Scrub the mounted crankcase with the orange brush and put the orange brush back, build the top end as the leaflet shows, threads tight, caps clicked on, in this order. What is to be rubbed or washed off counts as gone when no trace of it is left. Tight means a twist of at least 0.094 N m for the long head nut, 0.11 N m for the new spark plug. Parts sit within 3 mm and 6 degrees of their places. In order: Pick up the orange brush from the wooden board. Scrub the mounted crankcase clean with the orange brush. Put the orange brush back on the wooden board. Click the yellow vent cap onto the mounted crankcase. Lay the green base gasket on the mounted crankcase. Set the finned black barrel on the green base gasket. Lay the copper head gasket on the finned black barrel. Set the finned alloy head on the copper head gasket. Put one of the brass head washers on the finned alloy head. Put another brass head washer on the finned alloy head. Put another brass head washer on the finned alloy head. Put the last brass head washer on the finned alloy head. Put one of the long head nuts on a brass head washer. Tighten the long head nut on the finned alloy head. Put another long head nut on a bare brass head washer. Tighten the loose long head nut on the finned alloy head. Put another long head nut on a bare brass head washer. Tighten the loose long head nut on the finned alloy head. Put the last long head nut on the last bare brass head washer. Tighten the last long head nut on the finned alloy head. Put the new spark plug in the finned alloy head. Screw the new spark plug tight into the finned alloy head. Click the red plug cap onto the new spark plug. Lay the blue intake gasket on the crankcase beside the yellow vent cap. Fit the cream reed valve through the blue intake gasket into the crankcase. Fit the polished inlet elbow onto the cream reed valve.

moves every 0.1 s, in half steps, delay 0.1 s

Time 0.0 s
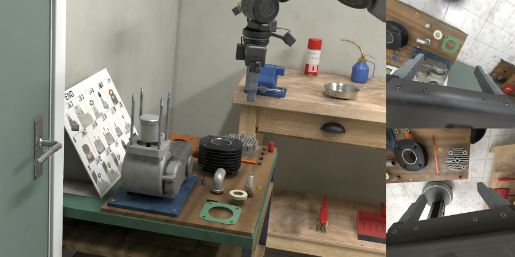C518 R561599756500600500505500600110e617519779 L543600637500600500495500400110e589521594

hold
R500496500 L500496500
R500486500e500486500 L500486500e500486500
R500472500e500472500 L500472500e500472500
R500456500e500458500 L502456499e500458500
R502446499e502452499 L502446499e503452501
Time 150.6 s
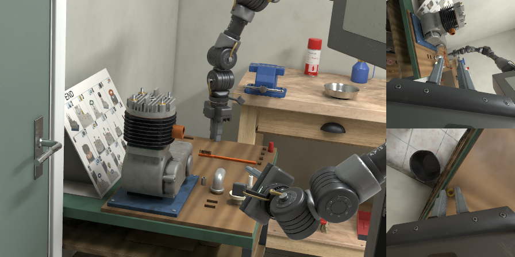C518 R534682787500600500553500415018e555553794 L537627568466509594547415525030e616573519

hold
hold
hold
R500488500
R499474498500498500500
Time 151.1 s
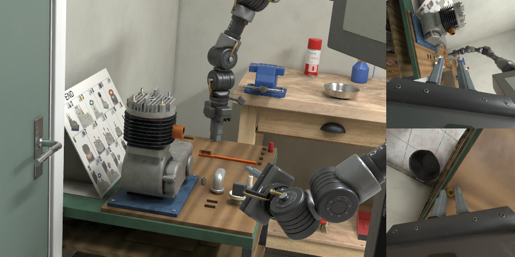C518 R534682786500600500553500415018e555553795 L537627568466509594547415525030e616573519

R493454488500494500500
R490442467500488500500
R479436437500480500500
R473438416499472498500
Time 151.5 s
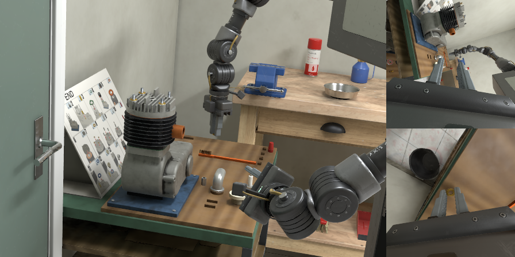C518 R533673782499600499557500418018e557546798 L537627568466509594547415525030e616573519

R468440403501466497500
R467440399501464497500
R468440399500464500500
R469440400500466500500
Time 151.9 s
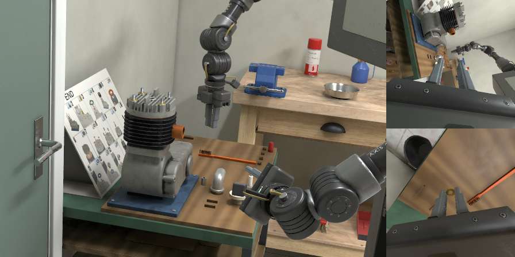C518 R527661764500600500574500433018e552544795 L537627568466509594547415525030e616573519

R470440402500466500500
R467440401500466500500
R467440401500466500500
R467440401499466498500
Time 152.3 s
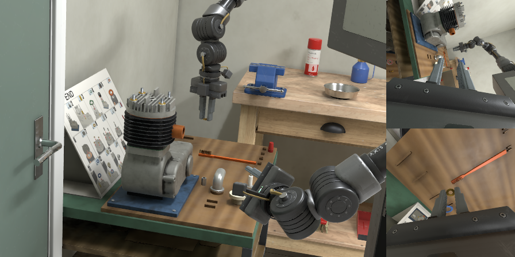C518 R522650747500600500586500449018e545543790 L537627568466509594547415525030e616573519

R469440400501466497500
R467440401502466499500
R469440400500464500500
R467440401500464500500e441472422
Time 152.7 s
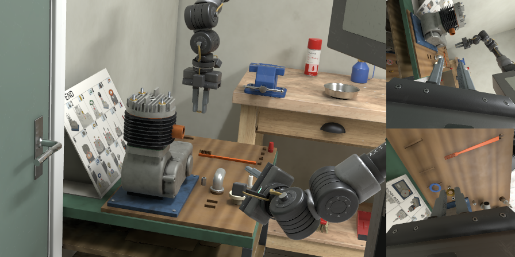C518 R515637726500600500596500473018e531539775 L537627568466509594547415525030e616573519

R469442400500466500500e444466419
R467440401500466500500e446460411
R469440400500466500500e453448409
R469440400500466500500e458444405
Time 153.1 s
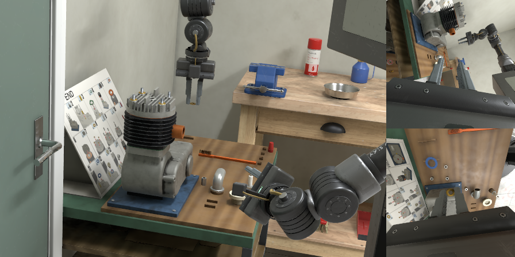C518 R509626707500600500600500496018e521532758 L537627568466509593547415525030e616573519

R470440402500466500500e465432400
R468440403500466500500e472438404
R466438404500466500500e479444405
R467440401500466500500e486448399
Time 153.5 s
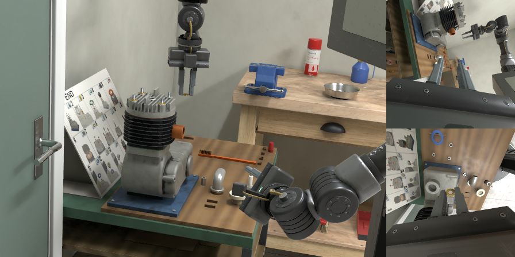C518 R502614688500600500598500519018e515520739 L537627568466509594547415525030e616573519

R469440400500466500500e493440396
R470442402500466500500e499444400
R470446409498468501500
R475456422498472501500
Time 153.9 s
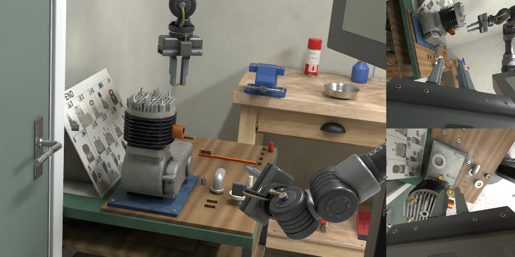C518 R496603669501600500591499541018e514510720 L537627568466509594547415525030e616573519

R480474441498478501500
R487490460500486500500
R493508481500494500500
R497516493
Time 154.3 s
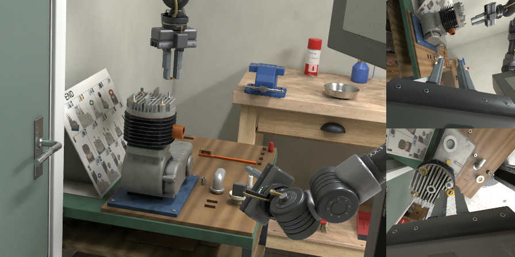C518 R493598658501600500585500552018e515508712 L537627568466509594547415525030e616573519

R498518501
R499512503
R501506502
hold
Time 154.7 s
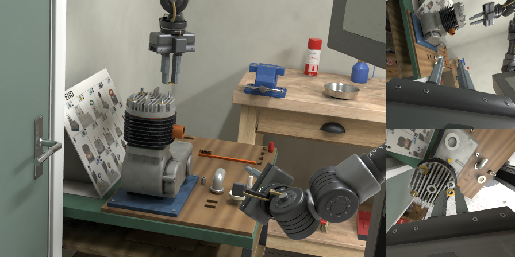C518 R493601657500600500585500553018e515510710 L537627568466509594547415525030e616573519

hold
R500500500500498500500
hold
hold
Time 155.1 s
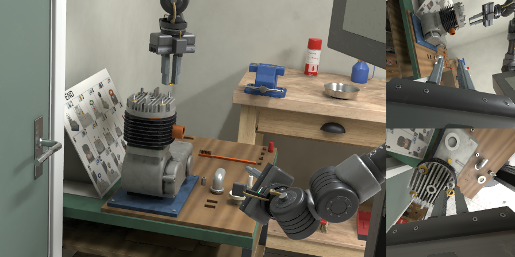C518 R493601657500600500585500553018e515510710 L537627568466509594547415525030e616573519

hold
R501506502
R503512501
R503520501
R500524500
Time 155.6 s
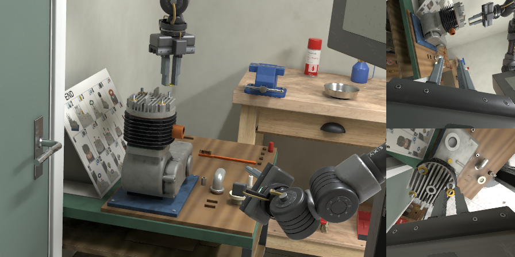C518 R493603657500600500585500553018e514511710 L537627568466509594547415525030e616573519

R500526500
R500524500
R500520500501500502500
R501518502
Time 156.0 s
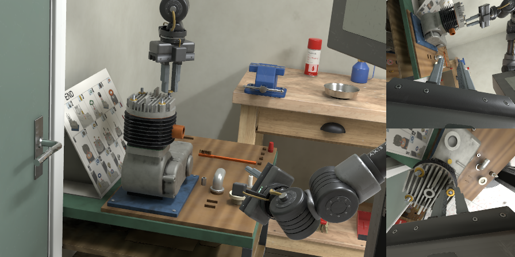C518 R493607657500600500585500553018e514514710 L537627568466509594547415525030e616573519

R500512500
R500508500
hold
hold
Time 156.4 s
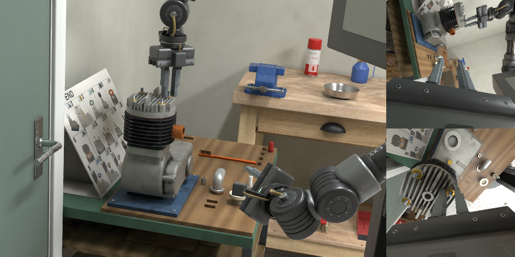C518 R493610657500600500585500553018e514515709 L537627568466509594547415525030e616573519

hold
R500500500500500500510
R500500500500500500507
hold
hold
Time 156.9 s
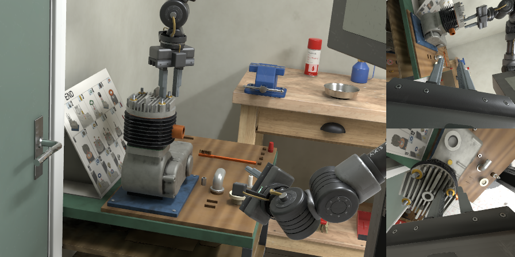C518 R493610657500600500585500553028e514515709 L537627568466509594547415525030e616573519

R503488501500502500500
R503468503
R519456516500516500503
R544464539500540500500
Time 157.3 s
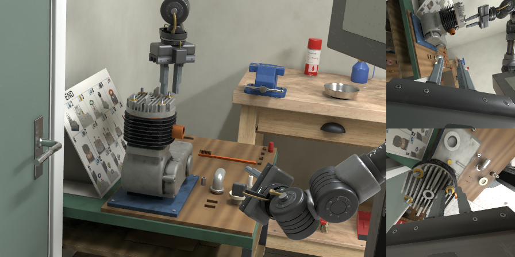C518 R494605658500600500586500551027e514512711 L537627568466509594547415525030e616573519

R565486559499564498500
R572508567499576498500e500506579
R566536563500580500500e501510559
R555562550502580499500e498526539
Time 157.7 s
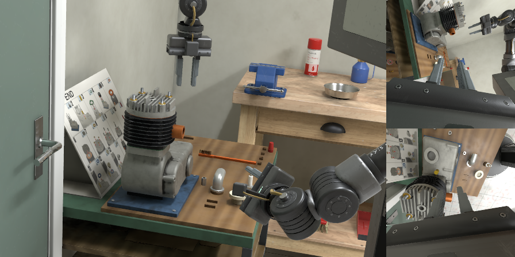C518 R506606670500600500600501507028e514513725 L537627568466509594547416525030e616573519

R546584538501580497500e494552530
R539596530499580498500e494576524
R535604532500580500500e496590523
R533604532500580500500e500596522
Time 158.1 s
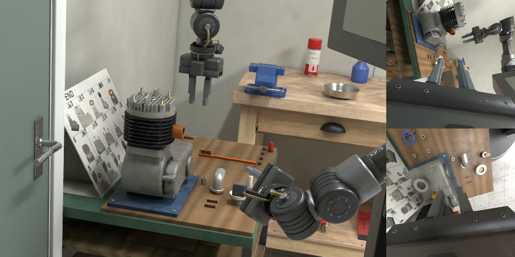C518 R514623676500600500589500454028e513526730 L537628568466509593547415525030e616573519

R533604532500582500500e504594522
R533604530500580500500e508586521
R528606524500580500500
R521608516500580500500
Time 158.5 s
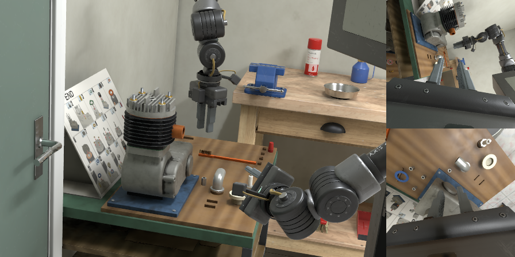C518 R520641682501600500558500419028e513539733 L537627568466509594547415525030e616573519

R512606510500576500500
R507600506501566502500
R501582502499548503500
R500562500498528501500
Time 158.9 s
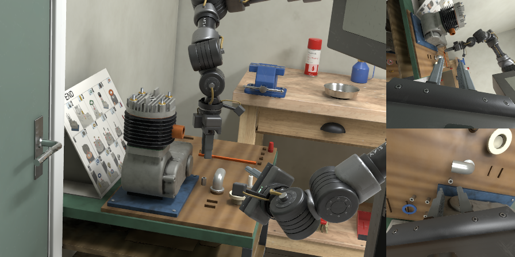C518 R522661684501600501514500401028e517555734 L537627568466509593547415525030e616573519

R499538498498512501500
R501522497500504500500
R500512500
hold
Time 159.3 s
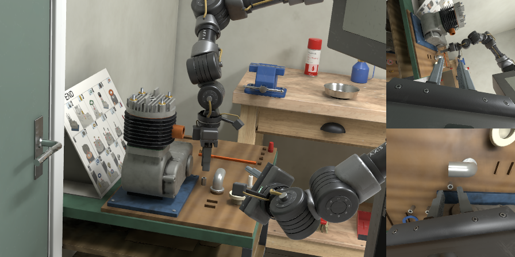C518 R522669684501600500505500400028e519563733 L537627568466509594547415525030e616573519

hold
hold
R500510500
R500522500
R500540500501498502500
